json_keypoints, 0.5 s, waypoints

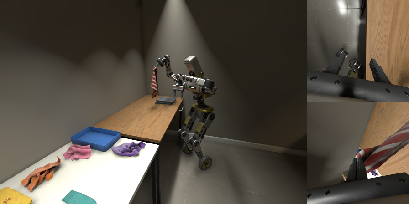R 431 -359 1376, 82 0 -57, -57 0 -82, 2. L 412 137 1082, 8 4 -100, 51 -86 0, 66. Base. Camera 1156 1205 1430, -38 -88 -29, -91 41 -3
{"right": {"points": [333.1, -358.9, 1445.3, 437.6, -358.6, 1385.3, 425.2, -358.6, 1367.6]}, "left": {"points": [402.6, 132.3, 1201.4, 434.0, 100.2, 1082.0, 389.6, 174.2, 1081.6]}, "base": [0.0, 0.0, 0.000]}

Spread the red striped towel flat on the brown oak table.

{"right": {"points": [332.8, -358.6, 1445.5, 437.4, -358.1, 1385.6, 425.0, -358.1, 1367.9]}, "left": {"points": [402.8, 132.6, 1201.2, 434.1, 100.6, 1081.8, 389.7, 174.6, 1081.5]}, "base": [11.0, 1.2, 0.296]}
